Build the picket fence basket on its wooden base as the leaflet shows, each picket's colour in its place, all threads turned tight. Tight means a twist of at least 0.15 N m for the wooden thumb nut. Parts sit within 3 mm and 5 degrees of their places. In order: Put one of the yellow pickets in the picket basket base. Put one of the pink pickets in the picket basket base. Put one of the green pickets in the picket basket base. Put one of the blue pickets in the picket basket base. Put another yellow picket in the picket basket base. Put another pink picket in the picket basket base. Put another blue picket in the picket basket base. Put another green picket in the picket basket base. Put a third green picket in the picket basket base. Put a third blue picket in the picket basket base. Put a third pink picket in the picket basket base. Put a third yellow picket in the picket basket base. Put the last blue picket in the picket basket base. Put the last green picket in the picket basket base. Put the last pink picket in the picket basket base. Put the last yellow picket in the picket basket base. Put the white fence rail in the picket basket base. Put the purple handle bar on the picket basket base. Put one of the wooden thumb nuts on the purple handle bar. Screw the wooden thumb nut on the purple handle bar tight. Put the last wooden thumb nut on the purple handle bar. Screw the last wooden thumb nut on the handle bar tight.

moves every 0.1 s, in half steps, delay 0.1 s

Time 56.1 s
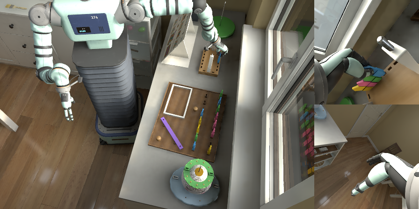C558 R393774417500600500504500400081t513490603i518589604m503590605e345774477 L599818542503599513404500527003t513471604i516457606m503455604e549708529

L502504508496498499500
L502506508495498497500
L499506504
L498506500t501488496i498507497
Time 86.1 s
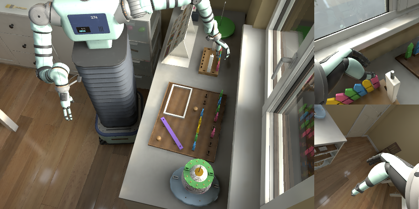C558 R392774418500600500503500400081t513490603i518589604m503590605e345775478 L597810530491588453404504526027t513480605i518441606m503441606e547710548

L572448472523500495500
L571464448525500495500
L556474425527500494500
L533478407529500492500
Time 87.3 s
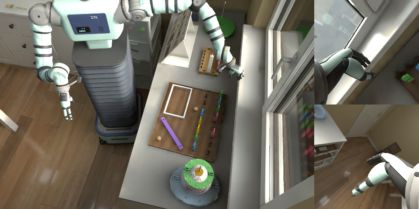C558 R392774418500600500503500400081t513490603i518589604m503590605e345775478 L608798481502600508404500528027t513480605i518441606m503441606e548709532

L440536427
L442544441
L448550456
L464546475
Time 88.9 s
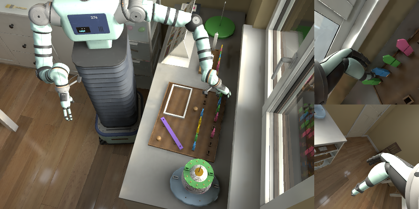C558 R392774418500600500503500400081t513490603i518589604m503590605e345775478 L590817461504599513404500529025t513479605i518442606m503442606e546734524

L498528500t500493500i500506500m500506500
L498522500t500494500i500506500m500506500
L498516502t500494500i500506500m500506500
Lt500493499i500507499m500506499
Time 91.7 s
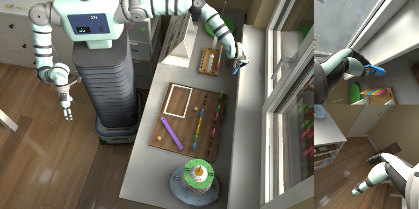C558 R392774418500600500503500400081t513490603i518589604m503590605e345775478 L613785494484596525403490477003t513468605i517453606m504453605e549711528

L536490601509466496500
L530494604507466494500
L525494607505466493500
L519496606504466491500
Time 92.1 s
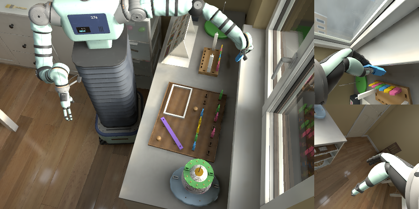C558 R392774418500600500503500400081t513490603i518589604m503590605e345775478 L621783516478594525413492452003t513468605i517453606m504453605e549715530

L513500608502464489500
L504506607500464490500
L496510607500466490500
L483518604498468488500
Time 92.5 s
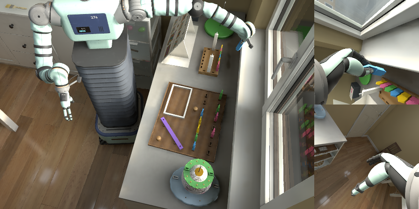C558 R392774418500600500503500400081t513490603i518589604m503590605e344775478 L625784537478595520426497432003t513468605i517453606m504453605e549718534

L472528598496468489500
Re502498500 L458536591496468489500e496484540
L447546579496468491500
L442554562496472493500
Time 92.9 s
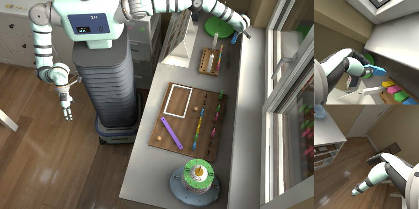C558 R392774418500600500503500400081t513490603i518589604m503590605e344775478 L620791561483598511448501414003t513468605i517453606m504453605e548716544

L440562543496474493500
L447560530497478495500
L457554517498484498500
L469548509498488500500
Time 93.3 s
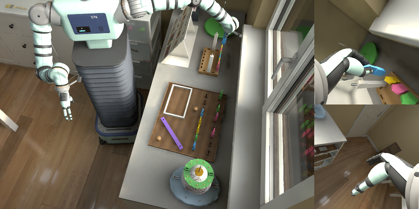C558 R392774418500600500503500400081t513490603i518589604m503590605e344774478 L608805572487599505467501406003t513468605i517453606m504453605e546716550

L477542505498492500500
L486534503500494500500
L492526502
L496512499
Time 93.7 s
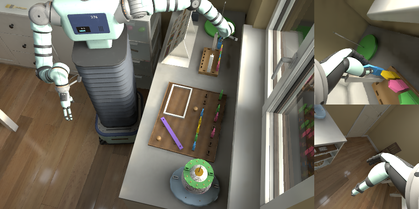C558 R392774418500600500503500400081t513490603i518589604m503590605e344774478 L603816573486599503474500404003t513468605i517453606m504453605e546723551

hold
L498496500500500498500
hold
hold
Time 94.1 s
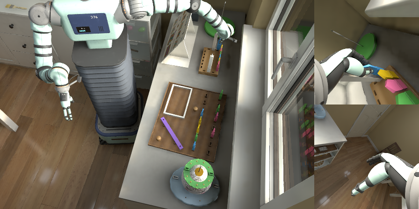C558 R392774418500600500503500400081t513490603i518589604m503590605e344774478 L603818573487599503474500403003t513468605i517453606m504453605e545726551

hold
hold
hold
L496496499
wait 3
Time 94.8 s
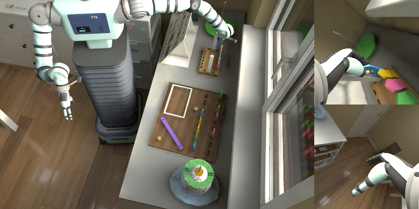C558 R392774418500600500503500400081t513490603i518589604m503590605e344774478 L603818573487599503474500403003t513468605i517453606m504453605e545725551

L498498500502502500500t502488496i500508497m499504498
L496502501503508497500
L494506499505510497500
L494508499
L496508501
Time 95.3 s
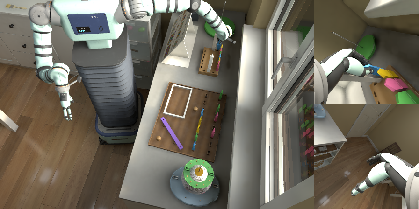C558 R392774418500600500503500400081t513490603i518589604m503590605e344774478 L603819573488599506470502405002t513468605i518453606m503453605e545725551

L498508500
L498508500
L496508501
L498506500
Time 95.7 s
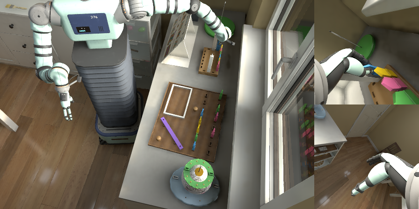C558 R392774418500600500503500400081t513490603i518589604m503590605e344774478 L603821572488599507469503405002t513468605i518453606m503453605e545728551

L498506500
L496506501
hold
hold
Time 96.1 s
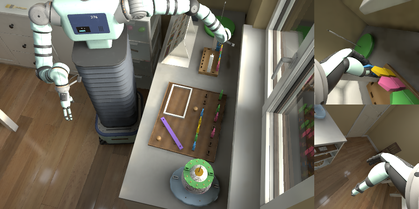C558 R392774418500600500503500400081t513490603i518589604m503590605e344774478 L602824573488599507469503405002t513468605i518453606m503453605e545730551

hold
L498496500t501491497i500506498m501502499
Lt500497499i500502499m500501500
Lt500501500i500499500m500499500
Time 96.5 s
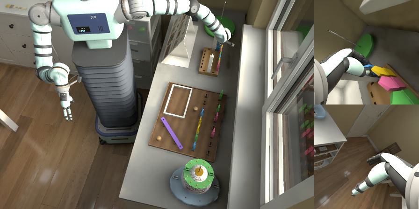C558 R392774418500600500503500400081t513490603i518589604m503590605e344774478 L602823572488599507469503405003t513468605i518453606m503453605e545730551

Lt500501500i500499500
Lt500502500i500498500m500498500
L498492500t500502500i500498500m500497500
L498478500t500506500i500495500m500494500
L498462500t500510500i500490500m500490500
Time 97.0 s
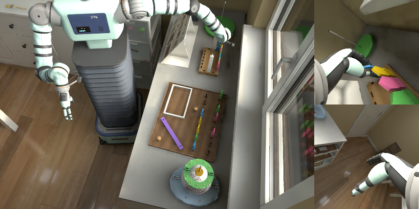C558 R392774418500600500503500400081t513490603i518589604m503590605e344774478 L602823572488599507469503405009t513471605i518450606m503450605e545730551

L503448495i500492500
L511440485
L527440464500502500500m501499500
L540444440500506500500
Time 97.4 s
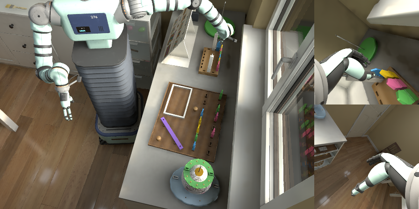C558 R392774418500600500503500400081t513490603i518589604m503590605e344774478 L605812570489599507469503405026t513480605i518441606m503441605e546720550

L542458418500516500500
L535474405500524502500
L523486397500530502500
L511494396498536500500
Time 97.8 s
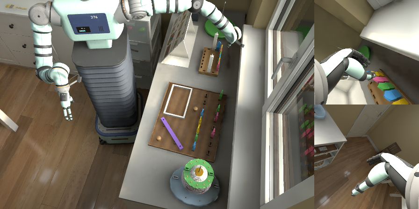C558 R392774418500600500503500400081t513490603i518589604m503590605e344774478 L614804551489599509456503410027t513480605i518441606m504441605e548719543

L499498400498538498500
L490502404498536500500
L485506409498536500500
L481506412498538500500
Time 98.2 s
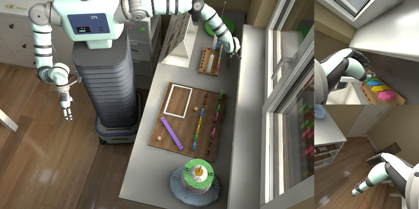C558 R392774418500600500503500400081t513490603i518589604m503590605e344774478 L613805528491599511432502426027t513480605i518441606m504441605e548718537

L478506415498538500500
L475508419498536500500
L473508420498536500500
L471506420498536500500
